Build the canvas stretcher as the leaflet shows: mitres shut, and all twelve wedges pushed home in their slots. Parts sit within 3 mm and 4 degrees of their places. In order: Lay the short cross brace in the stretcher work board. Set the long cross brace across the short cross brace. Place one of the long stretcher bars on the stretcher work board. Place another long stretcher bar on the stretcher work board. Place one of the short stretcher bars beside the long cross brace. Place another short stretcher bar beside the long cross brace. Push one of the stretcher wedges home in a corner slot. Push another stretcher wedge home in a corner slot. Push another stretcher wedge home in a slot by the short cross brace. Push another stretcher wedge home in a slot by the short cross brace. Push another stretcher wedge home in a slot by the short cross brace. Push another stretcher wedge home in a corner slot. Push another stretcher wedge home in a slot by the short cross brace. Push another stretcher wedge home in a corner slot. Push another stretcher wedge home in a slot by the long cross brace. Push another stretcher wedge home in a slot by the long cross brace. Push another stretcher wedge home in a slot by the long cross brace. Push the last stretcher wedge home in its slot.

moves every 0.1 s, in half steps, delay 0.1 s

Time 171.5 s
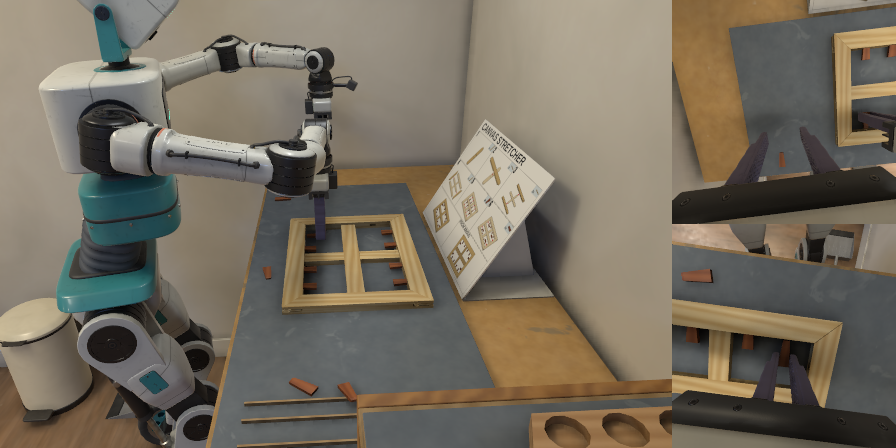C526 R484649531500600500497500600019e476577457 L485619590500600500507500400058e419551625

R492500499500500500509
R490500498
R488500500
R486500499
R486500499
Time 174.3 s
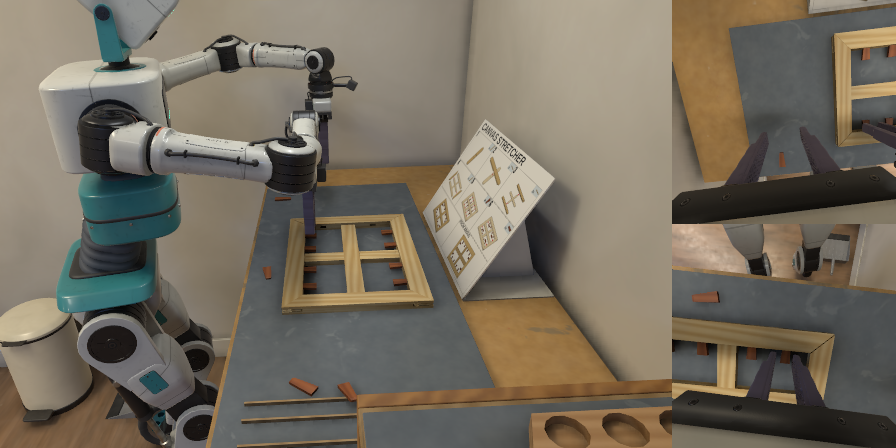C526 R477643530500600500502500600029e476574454 L486619590500600500507500400058e419551625

R469486448500554500500
R463494438500564502500
R460500432500568502500
R458500431500570500500
R458500431500572500500
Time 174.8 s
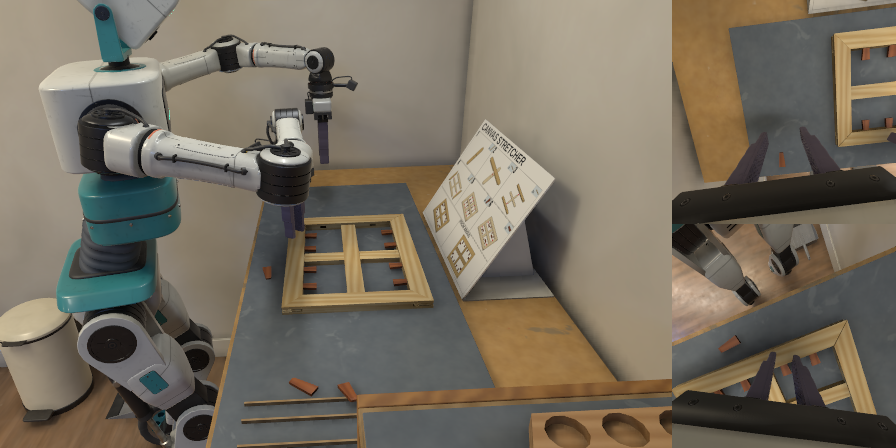C526 R468640515500600500553500585029e474574440 L486619590500600500507500400058e419551625

R459502434498570502500
R461504438498566502500
R465506445500558502500
R473508456500546502500
R483510472500530502500e486496475
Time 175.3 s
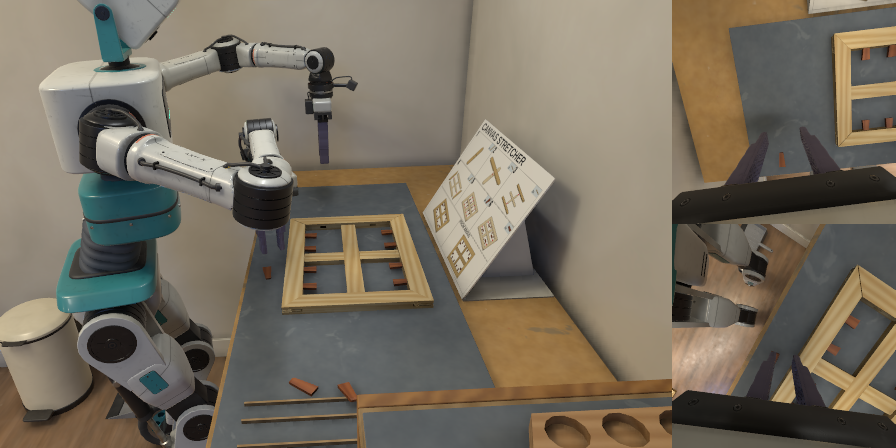C526 R457640497501600500593499536029e468576422 L486619590500600500507500400058e419551625

R490510486498516502500
R495506493498506500500
R498504498500502500500
hold
R500500500
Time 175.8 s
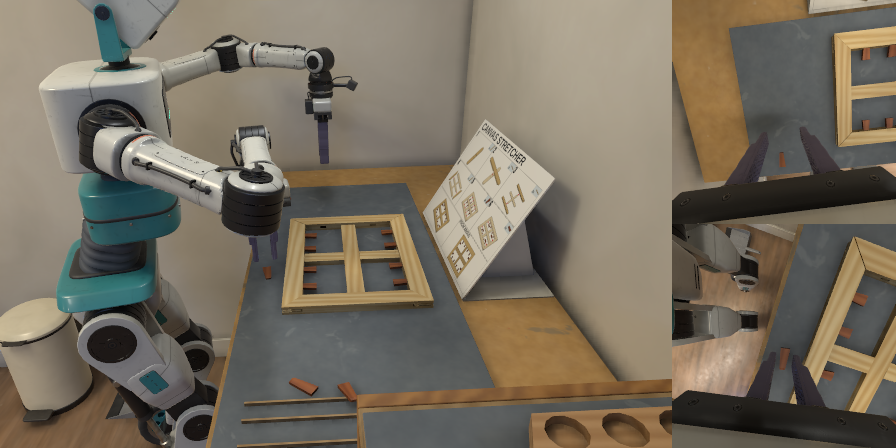C526 R454642493500600500598500521029e465575419 L486619590500600500507500400058e419551625

hold
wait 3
R500508498
R502518498
R502528498
R500534500
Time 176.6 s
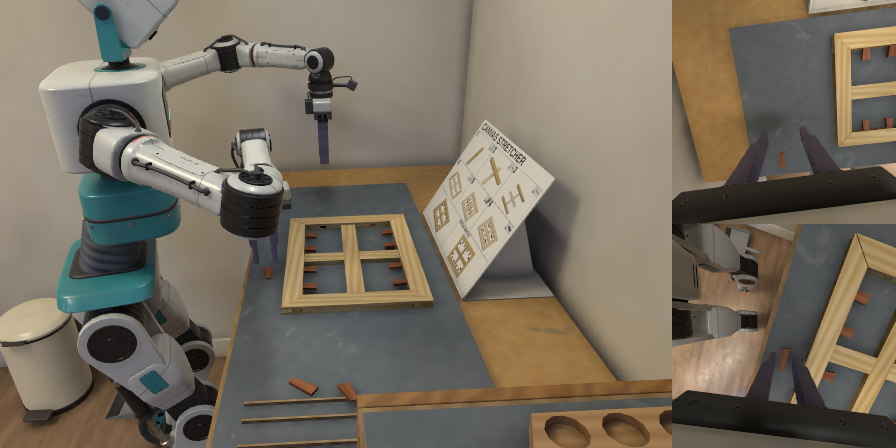C526 R455644493500600500598500521029e465576418 L485619590500600500507500400058e419551625

R498528500
R500520498
hold
R500502500
hold
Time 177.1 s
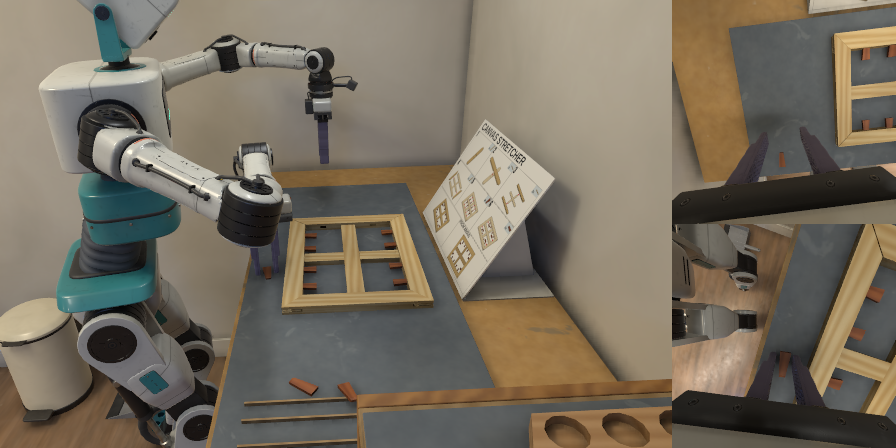C526 R455651492500600500598500521029e464579418 L486619590500600500507500400058e419551625

hold
R500500500500500500485
hold
hold
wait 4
R500494500
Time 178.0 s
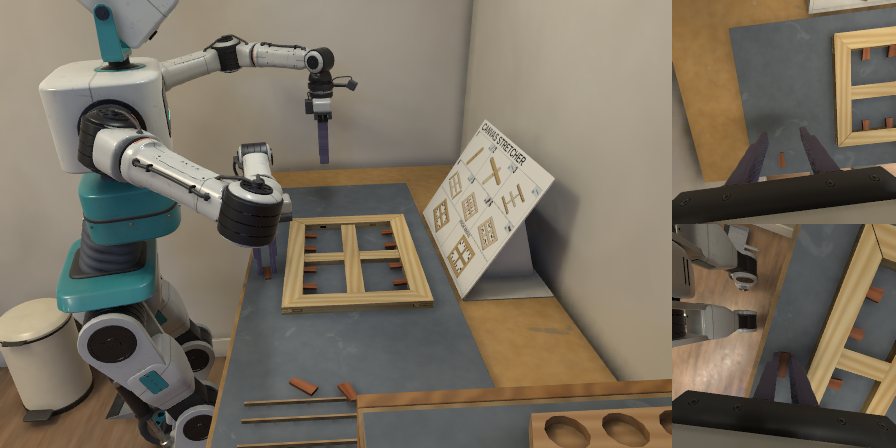C526 R455651492500600500598500521018e464579418 L486619590500600500507500400058e419551625

R502484500
R502474498
R507466497498502500500
R518464489498506500500
R534466482500512502500
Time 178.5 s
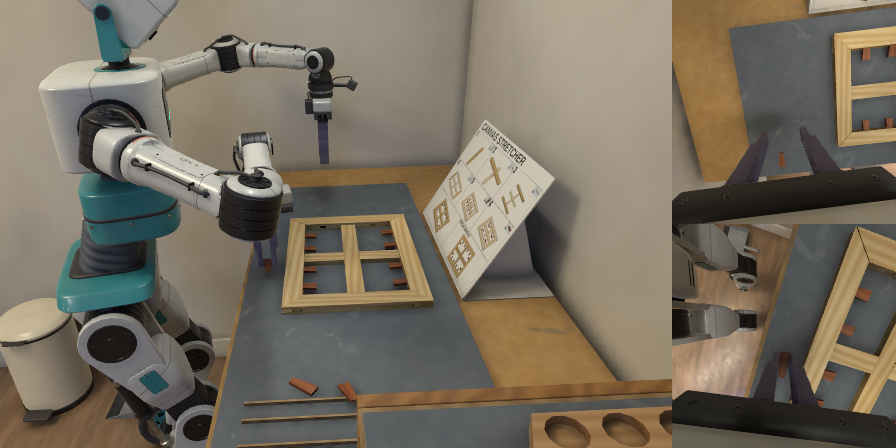C526 R456644492500600500598500520018e465577418 L485619590500600500507500400058e419551625

R552476471500518502500
R568488464500522500500
R579496458500524498500
R586500453500526498500
R584504454500526498500
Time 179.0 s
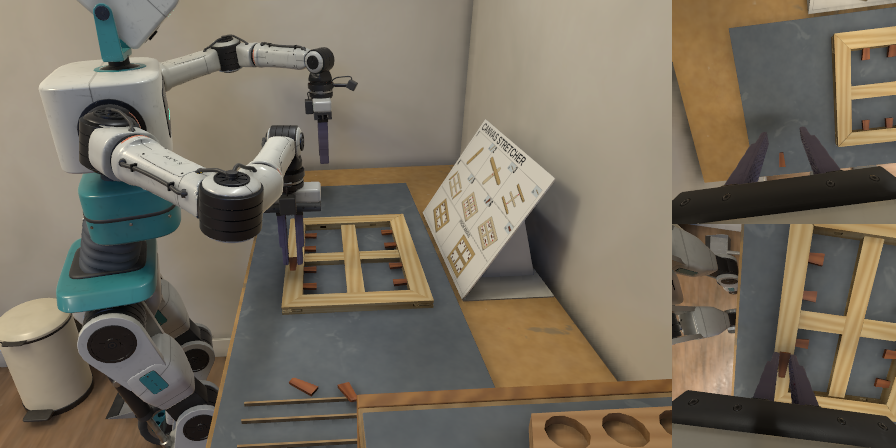C526 R473640482499600500600501500018e460572409 L485619590500600500507500400058e419551625

R574508461498524498500
R557518468498518500500
R541528477500514500500
R525534486500508498500
R511536494
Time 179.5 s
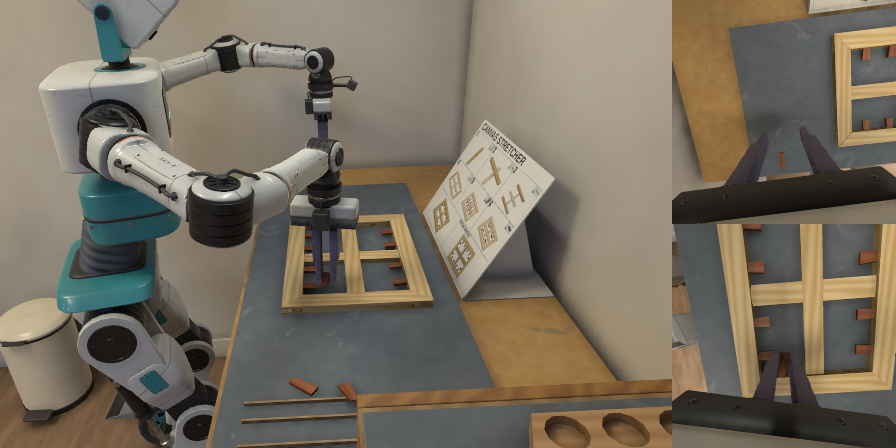C526 R490645473499600500598501481018e457573406 L486619590500600500507500400058e419551625

R502532500
R500522500
R500514500
R500508500
hold
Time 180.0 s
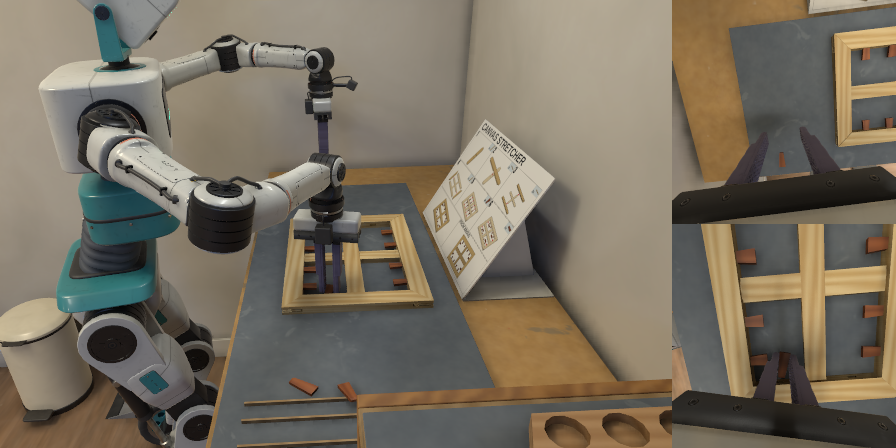C526 R491651473500600500598500482018e457575406 L485619590500600500507500400058e419551625

hold
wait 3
R496496501500502500509
R492490501500504500500
R496490499
hold
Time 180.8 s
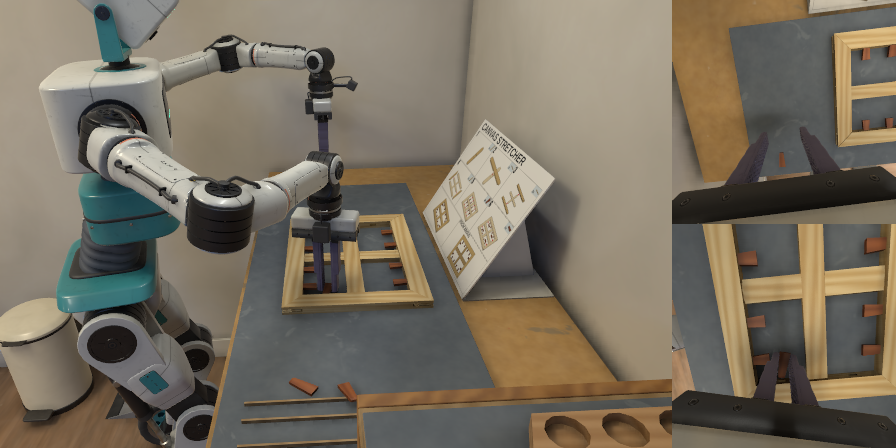C526 R490650473500600500598500480018e456575406 L486619590500600500507500400058e419551625

R500500498
R498500498
R499500496500498500500
R499500494500498500509
R499500494
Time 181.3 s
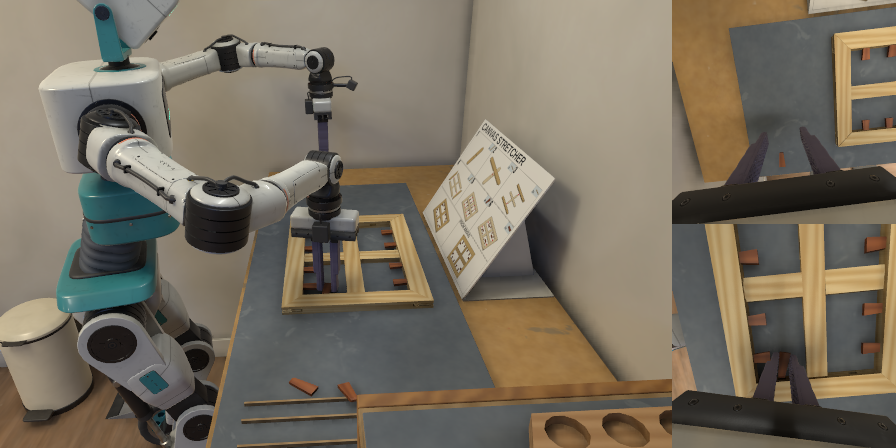C526 R490649472500600500598500481019e456574405 L485619590500600500507500400058e419551625

R498500491500498500500
R498500489500494500500
R498500489500494500500
R498500489500492500500
R498500489500488500500
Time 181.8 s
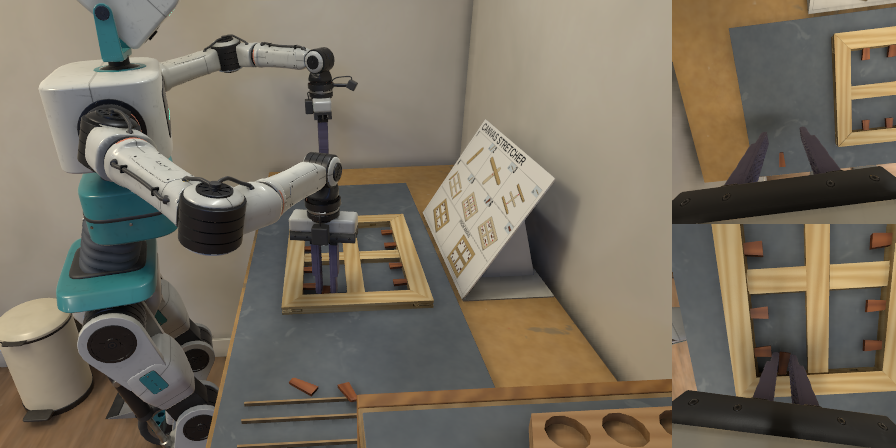C526 R489649469500600500599500485019e454574403 L486619590500600500507500400058e419551625

R496500491500484502500
R495500493500480502500e497492495
R497500493498482500500
R497500495500486500500
R499500496500492500500
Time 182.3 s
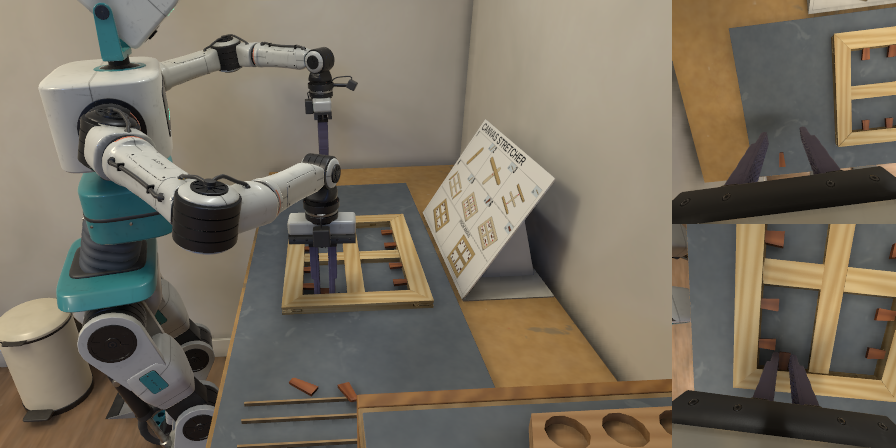C526 R488649467500600500600500500019e453572402 L486619590500600500507500400058e419550625

hold
R500500498500498500500
hold
R500500500
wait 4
R500500500500500500511
hold
hold
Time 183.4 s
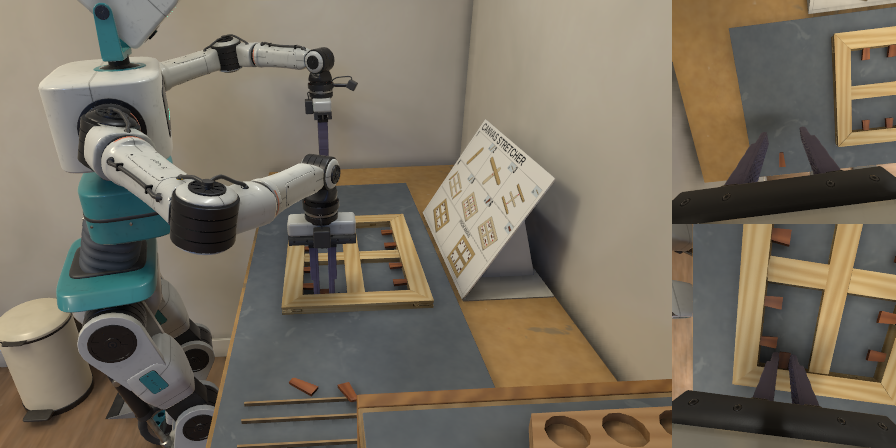C526 R488649467500600500600500503019e452572401 L486619590500600500507500400058e419551625

hold
hold
hold
R500496500
R500488500
R501478496
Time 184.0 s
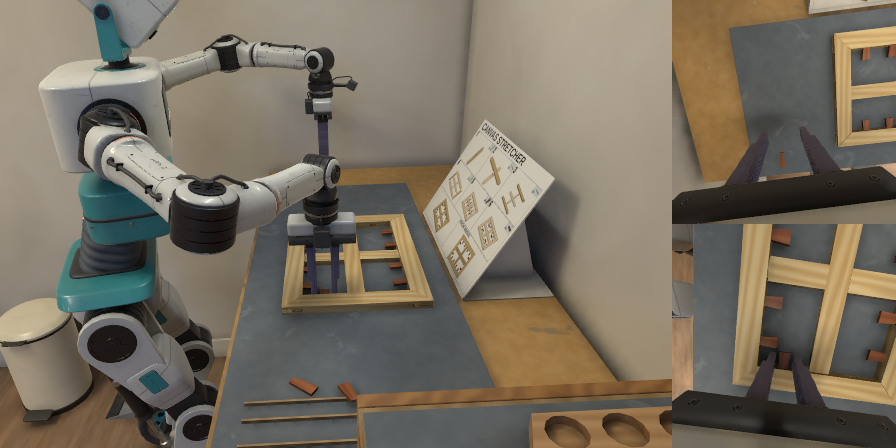C526 R488649467500600500600500504030e452572401 L486619590500600500507500400058e419551625

R502470490
R504466476498496500500
R506468456494492499500
R510478433492490499500
R514488411492486501500
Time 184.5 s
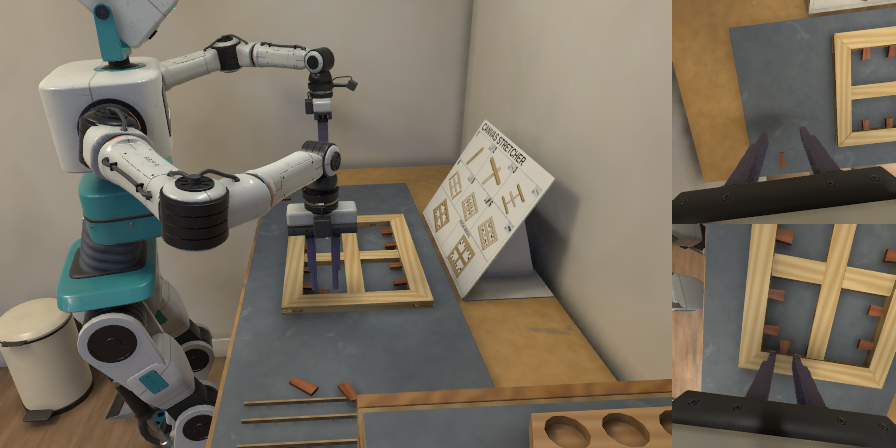C526 R489641461500600498600500507030e449569398 L486619590500600500507500400058e419551625

R516496399490484500500
R517500395490484500500
R518500391487484502500
R518500391487484502500
R516500393488484500500
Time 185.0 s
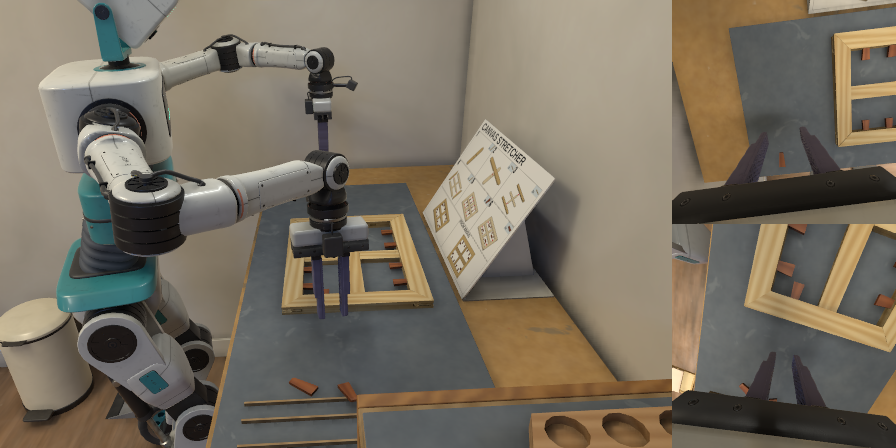C526 R493640433501599489598501521030e438566390 L485619590500600500507500400058e419551625

R517502395490484500500
R515504407489486502500
R512506425492488501500
R510506447494492501500
R505506470
